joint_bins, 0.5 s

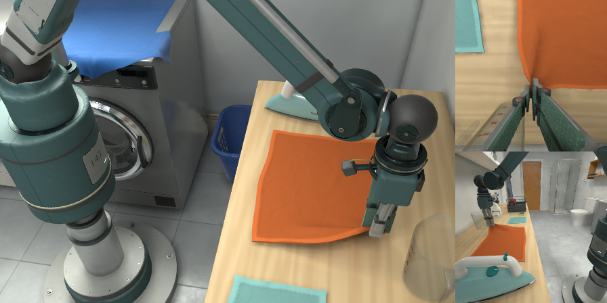R joints 15 44 130 0 90 -12, 927 -232 872, -1 0 -100, 5 100 0, 4. Torso joints 153. Camera 758 -850 1662, -17 70 -69, 98 19 -6

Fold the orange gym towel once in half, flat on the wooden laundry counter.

110 109 110 128 128 146 0 128
